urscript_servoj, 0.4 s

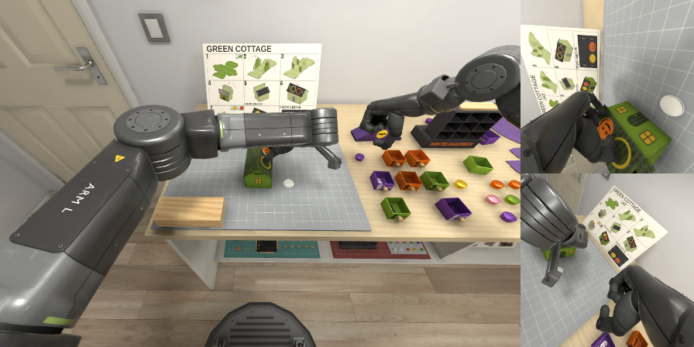R joints 92 67 -73 104 95 -67 10, 493 -270 171, -7 12 -99, 87 49 0, 0, tips 17 24 106, 20 35 72, 6 43 75, -10 40 67, -21 39 60. L joints 94 -6 -97 71 48 -101 42, 545 -23 81, 5 70 -71, -95 24 18, 25, tips 16 -19 106, 16 -74 107, 6 -45 64, -10 -42 58, -21 -41 52. Torso joints 257. Base. Head 0 45. Camera 109 -3 493, 65 0 -76, 0 -100 0
servoj([1.6011, 1.1671, -1.2683, 1.8134, 1.6518, -1.1727, 0.1780]) # right
rq_move(255) # right
set_thumb([0.017, 0.024, 0.106]) # right
set_index([0.020, 0.035, 0.072]) # right
set_middle([0.006, 0.043, 0.075]) # right
set_ring([-0.010, 0.040, 0.067]) # right
set_little([-0.021, 0.039, 0.060]) # right
servoj([1.6416, -0.1107, -1.6891, 1.2428, 0.8304, -1.7658, 0.7386]) # left
rq_move(188) # left
set_thumb([0.016, -0.019, 0.106]) # left
set_index([0.016, -0.074, 0.107]) # left
set_middle([0.006, -0.045, 0.064]) # left
set_ring([-0.010, -0.042, 0.058]) # left
set_little([-0.021, -0.041, 0.052]) # left
set_torso([0.257])
set_base([0.000, 0.000, 0.0000])
set_head([-0.0006, 0.7871])

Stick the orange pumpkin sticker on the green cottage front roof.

rq_move(254) # right
set_thumb([0.017, 0.024, 0.107]) # right
set_little([-0.021, 0.038, 0.059]) # right
servoj([1.6492, -0.1160, -1.6820, 1.2417, 0.8350, -1.7742, 0.7350]) # left
rq_move(212) # left
set_thumb([0.017, -0.025, 0.105]) # left
set_index([0.018, -0.067, 0.106]) # left
set_middle([0.006, -0.043, 0.068]) # left
set_ring([-0.010, -0.040, 0.061]) # left
set_little([-0.021, -0.040, 0.055]) # left
set_base([0.000, 0.000, 0.0002])
set_head([0.0010, 0.7865])
